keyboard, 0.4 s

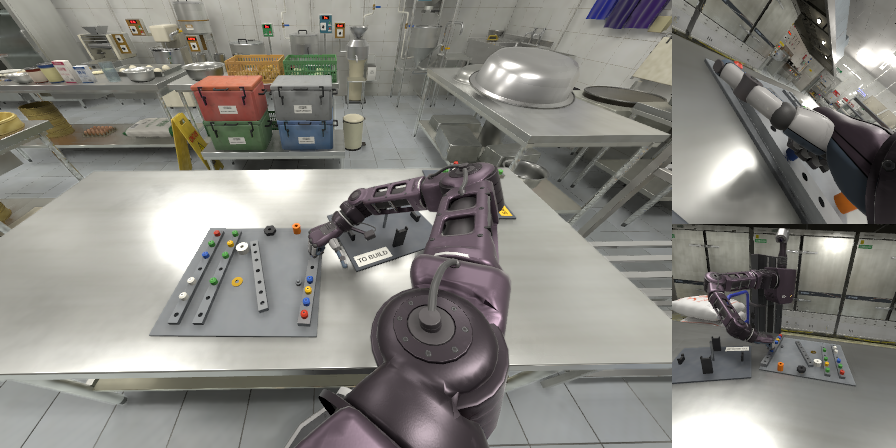R -56 514 388, -29 94 -16, -83 -33 -45, 1, tips 103 21 37, 18 35 53, 5 34 53, -8 32 49, -16 32 45. Base. Head -52 44. Camera 531, 0 70 72, 100 0 0

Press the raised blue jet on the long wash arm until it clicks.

> f9 x1
